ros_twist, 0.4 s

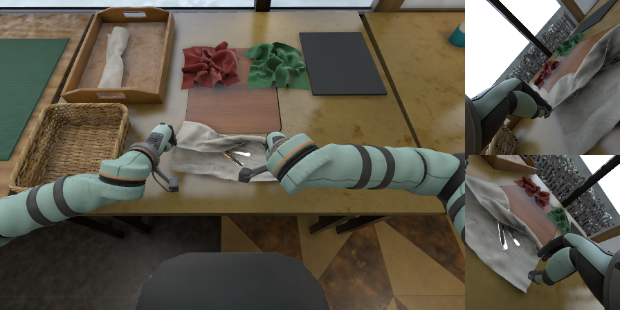R 403 -88 61, 0 0 -100, 100 -5 0, 30, tips 13 18 105, 17 60 105, 4 61 105. L 461 152 40, 36 -7 -93, -91 16 -37, 0, tips 8 -36 105, 16 -38 104, 2 -41 107. Base. Head 0 52. Camera 163 1 542, 46 0 -89, 0 -100 0

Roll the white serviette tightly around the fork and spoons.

right_twist: {linear: {x: 0.000, y: 0.000, z: 0.000}, angular: {x: 0.00, y: 0.00, z: 0.00}}
right_gripper: {position: 0.030}
right_thumb: {thumb_x: 0.000, thumb_y: 0.000, thumb_z: 0.000}
right_index: {index_x: 0.000, index_y: 0.000, index_z: 0.000}
right_middle: {middle_x: 0.000, middle_y: 0.000, middle_z: 0.000}
left_twist: {linear: {x: -0.001, y: 0.001, z: -0.002}, angular: {x: 0.00, y: 0.00, z: 0.00}}
left_gripper: {position: 0.000}
left_thumb: {thumb_x: 0.000, thumb_y: 0.000, thumb_z: 0.000}
left_index: {index_x: 0.000, index_y: 0.000, index_z: 0.000}
left_middle: {middle_x: -0.001, middle_y: -0.002, middle_z: 0.000}
cmd_vel: {linear: {x: 0.000, y: 0.000}, angular: {z: 0.000}}
head: {pan: 0.00, tilt: 0.00}
